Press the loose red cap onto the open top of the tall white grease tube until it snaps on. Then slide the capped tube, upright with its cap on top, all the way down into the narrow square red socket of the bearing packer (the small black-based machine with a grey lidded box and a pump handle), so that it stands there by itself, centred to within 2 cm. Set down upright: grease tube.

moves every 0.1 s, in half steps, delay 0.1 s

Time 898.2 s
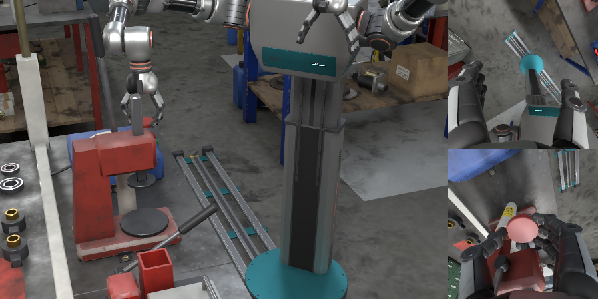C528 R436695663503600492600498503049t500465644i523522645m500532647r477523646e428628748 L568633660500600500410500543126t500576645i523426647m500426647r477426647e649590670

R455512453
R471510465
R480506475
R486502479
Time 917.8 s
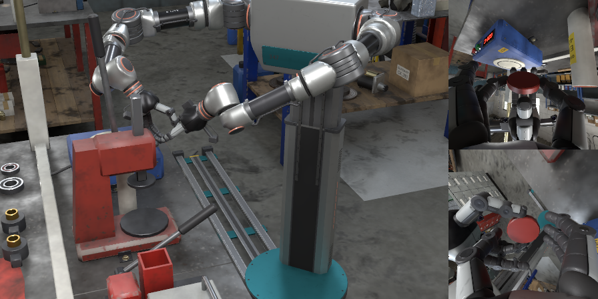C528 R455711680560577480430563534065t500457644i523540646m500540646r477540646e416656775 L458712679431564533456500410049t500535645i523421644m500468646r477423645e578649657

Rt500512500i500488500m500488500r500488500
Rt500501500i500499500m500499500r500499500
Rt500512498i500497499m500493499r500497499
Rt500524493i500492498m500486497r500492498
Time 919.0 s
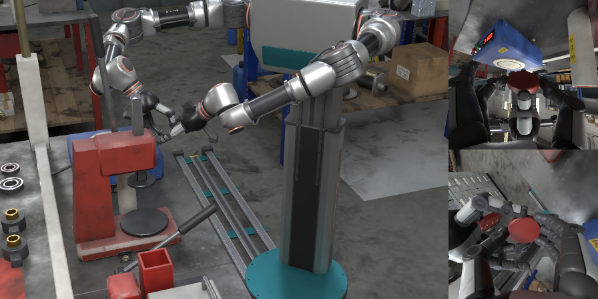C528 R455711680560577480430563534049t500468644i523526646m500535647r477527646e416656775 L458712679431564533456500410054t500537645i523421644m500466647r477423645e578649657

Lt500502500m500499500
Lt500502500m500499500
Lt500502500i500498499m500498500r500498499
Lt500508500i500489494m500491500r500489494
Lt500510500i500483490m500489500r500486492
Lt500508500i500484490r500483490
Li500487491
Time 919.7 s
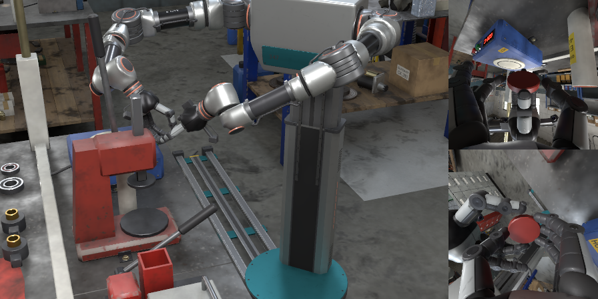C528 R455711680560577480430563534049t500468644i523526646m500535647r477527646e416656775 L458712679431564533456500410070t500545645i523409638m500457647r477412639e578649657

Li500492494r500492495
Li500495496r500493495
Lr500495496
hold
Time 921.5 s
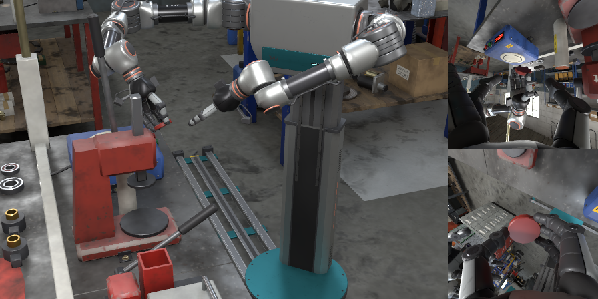C528 R450702683548582469457553573049t500468644i523526646m500535647r477527646e414648784 L486689668431564533457499410075t500547645i523397629m500454647r477398629e610628648

R493470496515536500500 L590456486
R486478487514536498500 L588458487
R480486481514534498500 L585462485
R474494476515534500500 L582466487502502499500
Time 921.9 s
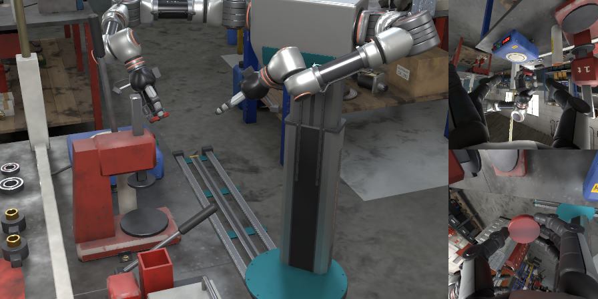C528 R448696681540585466480545587049t500468644i523526646m500535647r477527646e414644783 L506679665431564533457499410075t500547645i523397629m500454647r477398629e630622648

R474498474515536500500 L576466488
R474504476515536500500 L566470491
R474504474515534500500 L558474493
R474504474515534500500 L546480493e546488514
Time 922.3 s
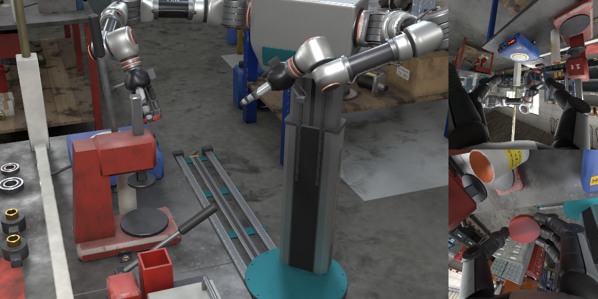C528 R442696675531589466505534594049t500468644i523526646m500535647r477527646e415641777 L522672663431564533456499410075t500548645i523397629m500454647r477398629e646620651

R476506474515536500500 L533486492
R475506472513536500500 L518492497
R477504471513536502500
R479504473515536500500
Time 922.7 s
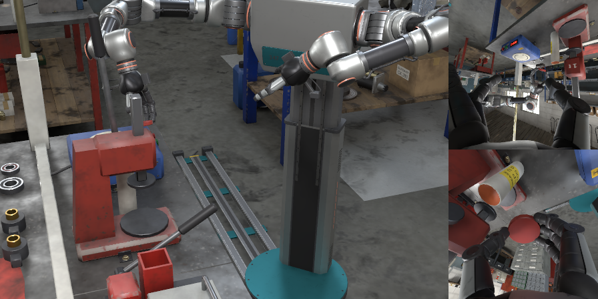C528 R436697669522592468530524592049t500468644i523526646m500535647r477527646e417638770 L528669662431564534456500410075t500548645i523397629m500454647r477398629e651619653

R479504471515536500500
R481504470515534500500e517480458
R483502472515534500500
R485500471513536500500
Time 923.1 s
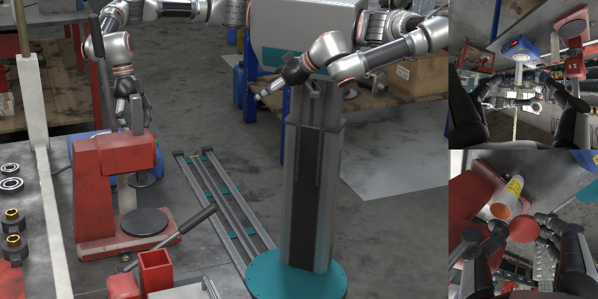C528 R432698663515595474554514583049t500468644i523526646m500535647r477527646e421635760 L528669662431564534456500410075t500548645i523397629m500454647r477398629e650619653

R486504473513536502500
R486504475515536500500
R488502474515536500500
R489502476515534500500
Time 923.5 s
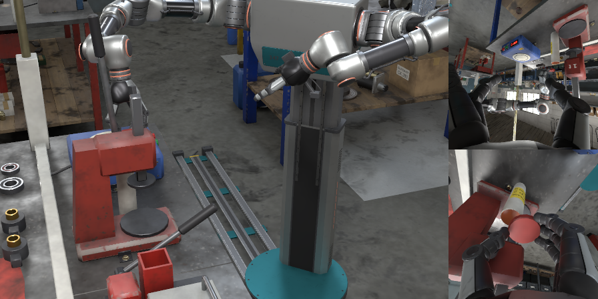C528 R429699657509598481575505566049t500468644i523526646m500535647r477527646e426633750 L528669662431564534456500410075t500548645i523397629m500454647r477398629e650619653

R489502478515534500500
R491502482513536500500
R491502484513534500500
R494502485509522502500
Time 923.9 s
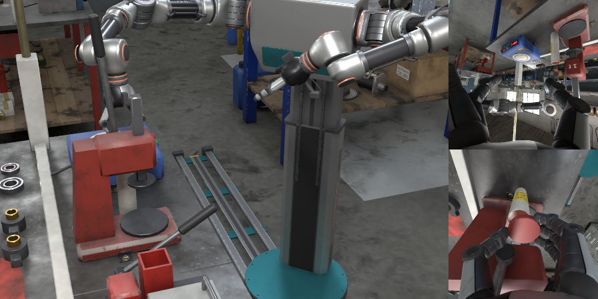C528 R426699653506599490590499543049t500468644i523526646m500535647r477527646e432634740 L528669662431564534456500410075t500547645i523397629m500454647r477398629e650619653

R494500487
R496500493501502502500
Rm500474493r500487497
hold
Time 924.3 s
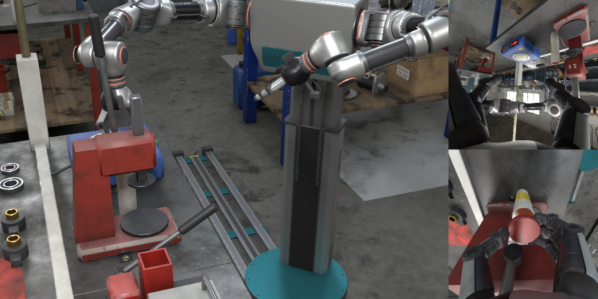C528 R425699651504600493593499537049t500468644i523526646m500535647r477527646e434634737 L528669662431564534456500410075t500548645i523397629m500454647r477398629e650619653

hold
R500514500
R499530498
R498538499
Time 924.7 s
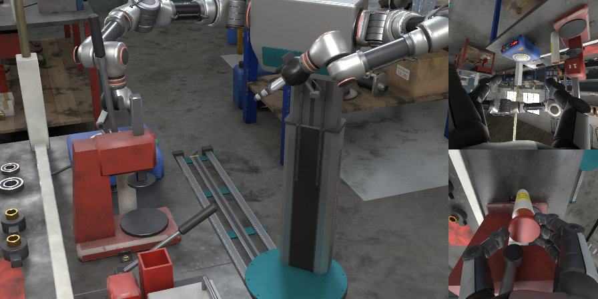C528 R425702651504600493593499537049t500468644i523526646m500535647r477527646e433636737 L528669662431564534456500410075t500547645i523397629m500454647r477398629e651619653

R498536499
R500528500
R502518499
R502512499
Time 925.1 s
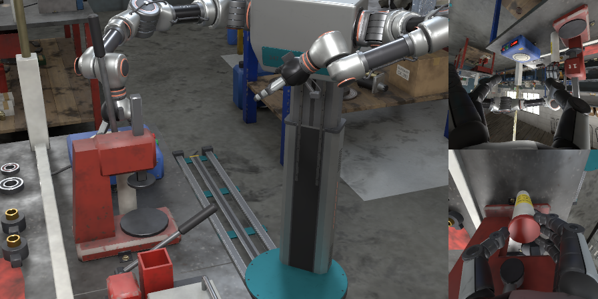C528 R425709651504600493593499537049t500468644i523526646m500535647r477527646e433639737 L528669662431564534456500410075t500548645i523397629m500454647r477398629e651619653

R501510502
R499512502
R498516501
hold
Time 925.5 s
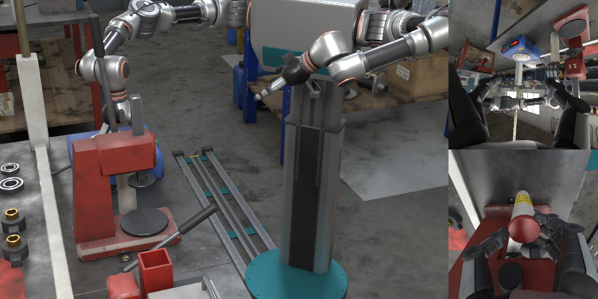C528 R425710651504600492593499537049t500468644i523525646m500535647r477527646e433640737 L528669662431564534456500410075t500548645i523397629m500454647r477398629e651619653

hold
R498514501
L498500499
R499510502
R499498504
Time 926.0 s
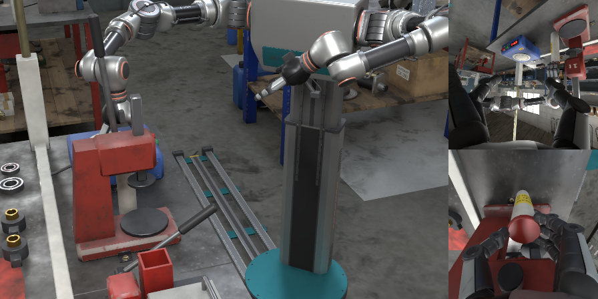C528 R425710651504600492593499537049t500468644i523525645m500535647r477527646e433640737 L528669662431564534456500410075t500548645i523397629m500454647r477398629e651619653

R502482506
R508456512
R520430519
R535416527
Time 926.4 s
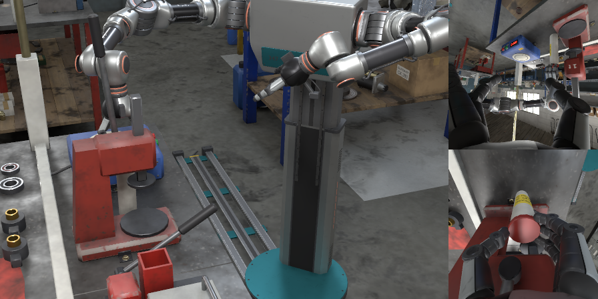C528 R427702653504600492593499537049t500468644i523525646m500535647r477527646e431634741 L528669662431564534456500410075t500548645i523397629m500454647r477398629e651619653

R544410531e493442533
R548410528e498442530
R548412521e504448522
R547410518501500498500e508452514
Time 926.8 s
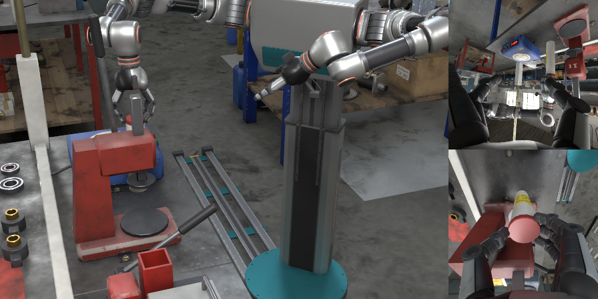C528 R437683659503600492593500537049t500468644i523525646m500535647r477527646e430622747 L528669662431564534456500410075t500548645i523397629m500454647r477398629e651619653

R546408514e512454511
R548406513e514456506
R546406514e518456503
R545408512e521456502
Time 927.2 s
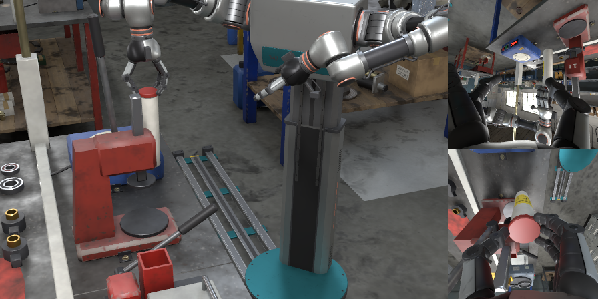C528 R447663662504600492593499537049t500468644i523525646m500535647r477527646e433612749 L528669662431564534456500410075t500547645i523397629m500454647r477398629e651619653

R545410510e525458499
R540418507e524462497
R533430507
R525446507
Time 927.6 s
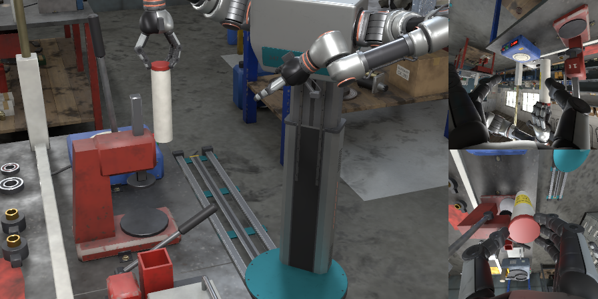C528 R455646664504600492593499537049t500468644i523525646m500535647r477527646e438604749 L528669662431564534456500410075t500548645i523397629m500454647r477398629e651619653

R518460505
R509478502
hold
hold
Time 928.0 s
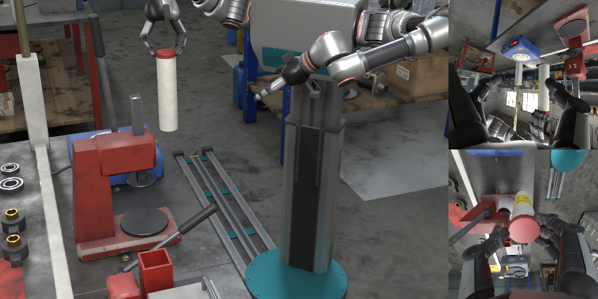C528 R458641665504600492593499537049t500468644i523525646m500535647r477527646e440602749 L528669662431564534456500410075t500548645i523397629m500454647r477398629e651619653

hold
hold
hold
B501501500
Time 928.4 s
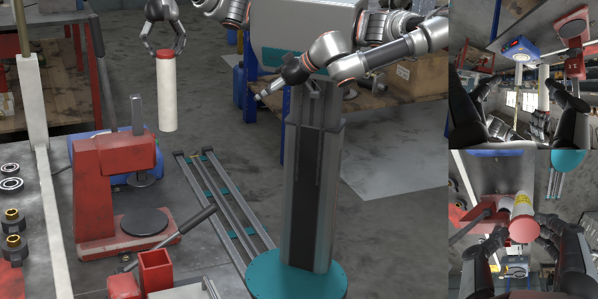C528 R458641665504600492593499537049t500468644i523525646m500535647r477527646e440602749 L528669662431564534456500410075t500547645i523397629m500454647r477398629e651619653

B505506500
B512512500
B520519500
B527525500
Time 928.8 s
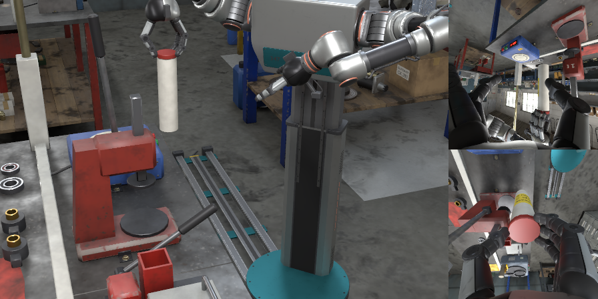C528 R460640660505600492593499537049t500468644i523525646m500535647r477527646e442602743 L530669657431564533456499410075t500547645i523397629m500454647r477398629e653619646

B533531500
B537536500
B541540499
B544543499
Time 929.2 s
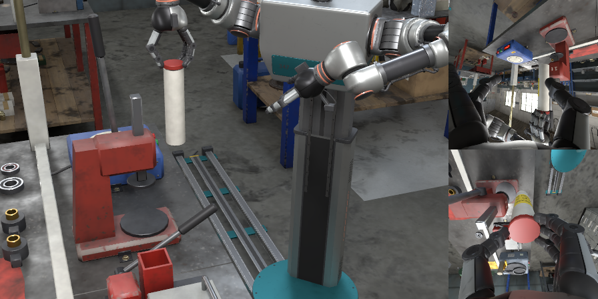C528 R467641638505600492593499537049t500468644i523525646m500535647r477527646e449602722 L537669635431564534456500410075t500547645i523397629m500454647r477398629e660619625

B547545499
B548546500
B549547500
B548546500
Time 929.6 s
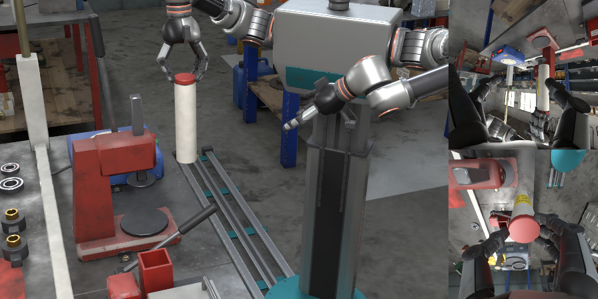C528 R476641610504600492593499537049t500468644i523525646m500535647r477527646e458602694 L546669607431564534456500410075t500548645i523397629m500454647r477398629e669619597

B546545499
B543542499
B540539500
B536535500
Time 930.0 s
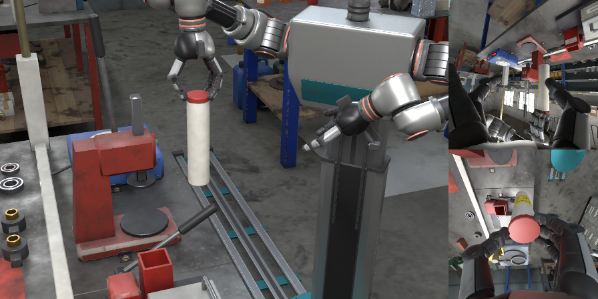C528 R485641584504600493593499537049t500468644i523525646m500535647r477527646e467602668 L555669581431564534456500410075t500548645i523397629m500454647r477398629e678619571

B531530500
B525524500
B519517500
B512511500
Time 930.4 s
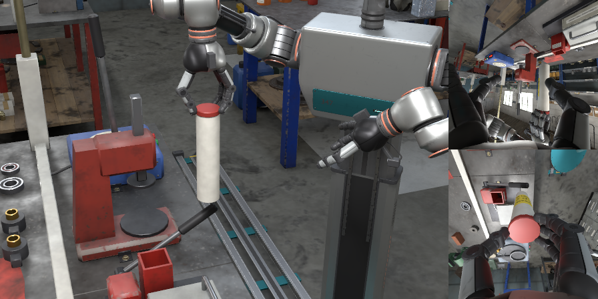C528 R490641568504600493593499537049t500468644i523525646m500535647r477527646e472602653 L560669565431564534455500410075t500548645i523397629m500454647r477398629e682619556

hold
hold
hold
hold
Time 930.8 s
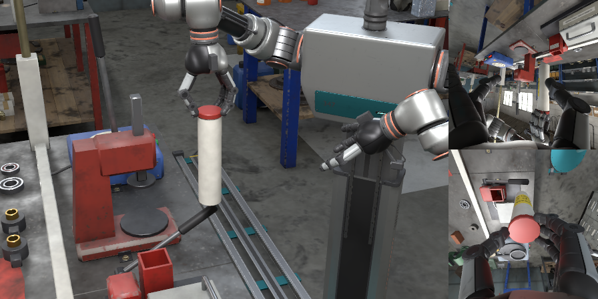C528 R490641568504600492593499537049t500468644i523525646m500535647r477527646e473602652 L560669565431564534456500410075t500547645i523397629m500454647r477398629e683619555

hold
hold
hold
Rt500530490i500489497m500474492
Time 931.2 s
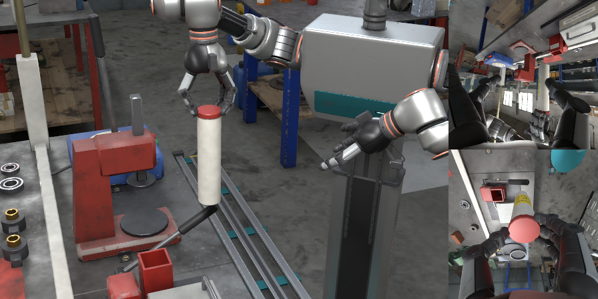C528 R490641567504600493593499537049t500468644i523525646m500535647r477527646e473602652 L561669564431564534456500410075t500548645i523397629m500454647r477398629e683619555

hold
hold
hold
hold
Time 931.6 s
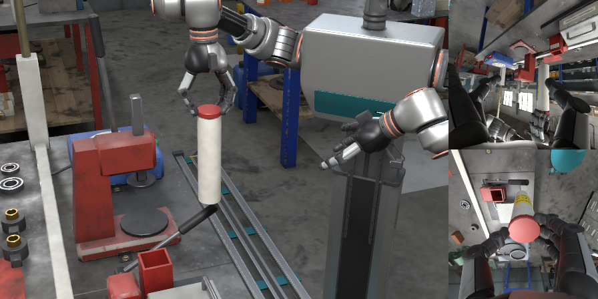C528 R490641568504600492593499537049t500468644i523525646m500535647r477526646e473602652 L560669565431564534456500410075t500547645i523397629m500454647r477398629e683619555

hold
hold
hold
R486504496
